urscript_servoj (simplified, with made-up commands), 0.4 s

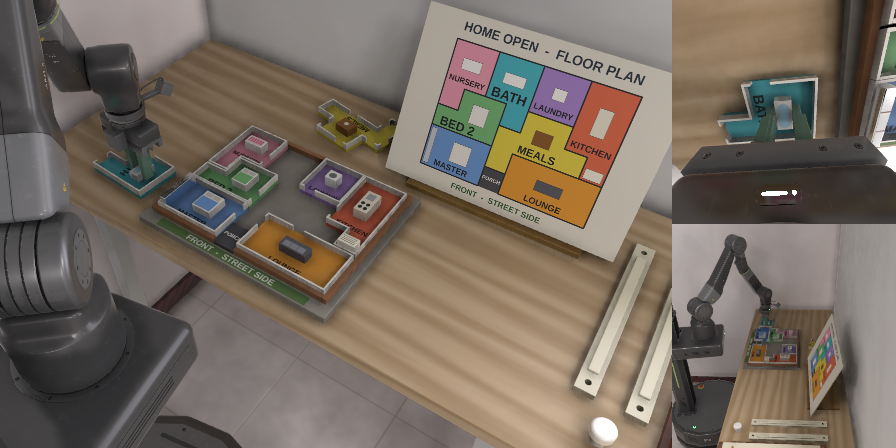R joints -33 48 101 0 32 47, 459 179 22, 0 -1 -100, -24 -97 0, 21. Torso joints 454. Base. Camera -255 -518 842, 64 26 -72, 39 -92 2
servoj([-0.5736, 0.8374, 1.7546, -0.0084, 0.5507, 0.8261])
rq_move(207)
set_torso([0.454])
set_base([0.000, 0.000, 0.0000])

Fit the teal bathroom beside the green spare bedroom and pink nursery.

servoj([-0.5561, 0.7572, 1.7496, 0.0010, 0.6348, 0.7623])
rq_move(221)
